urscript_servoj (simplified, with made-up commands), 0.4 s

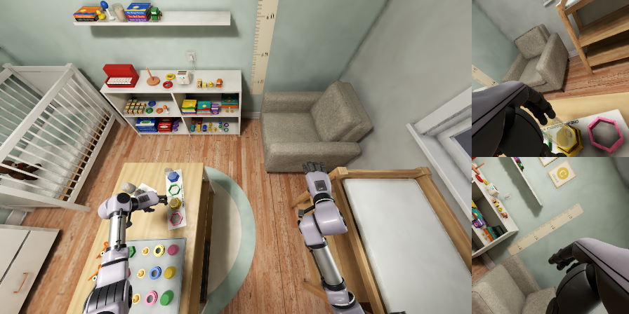R joints -25 12 128 -25 -43 17, 408 -369 1163, 42 -38 -82, 89 2 45, 96, tips 15 -12 123, 26 105 124, 5 106 125, -16 106 122, -40 102 103. L joints 14 22 72 57 -78 -77, 472 352 952, -1 0 -100, -42 91 1, 50, tips 14 -15 124, 23 -80 125, 5 -79 125, -12 -41 60, -27 -38 55. Torso joints 784. Base. Camera 224 -12 1799, 48 -9 -87, -19 -98 0
right: servoj([-0.4359, 0.2105, 2.2359, -0.4357, -0.7585, 0.2881])
right: rq_move(0)
right: set_thumb([0.015, -0.012, 0.123])
right: set_index([0.026, 0.105, 0.124])
right: set_middle([0.005, 0.106, 0.125])
right: set_ring([-0.016, 0.106, 0.122])
right: set_little([-0.040, 0.102, 0.103])
left: servoj([0.2519, 0.3905, 1.2501, 1.0002, -1.3571, -1.3393])
left: rq_move(122)
left: set_thumb([0.014, -0.015, 0.124])
left: set_index([0.023, -0.080, 0.125])
left: set_middle([0.005, -0.079, 0.125])
left: set_ring([-0.012, -0.041, 0.060])
left: set_little([-0.027, -0.038, 0.055])
set_torso([0.784])
set_base([0.000, 0.000, 0.0000])

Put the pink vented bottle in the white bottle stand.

right: servoj([-0.4362, 0.2074, 2.2342, -0.4394, -0.7562, 0.2875])
left: servoj([0.0526, 0.6184, 1.3900, 1.2594, -1.3885, -1.4595])
left: rq_move(117)
left: set_thumb([0.015, -0.013, 0.124])
left: set_middle([0.005, -0.080, 0.125])
left: set_ring([-0.012, -0.040, 0.065])
left: set_little([-0.027, -0.038, 0.059])
set_base([0.000, 0.000, -0.0003])
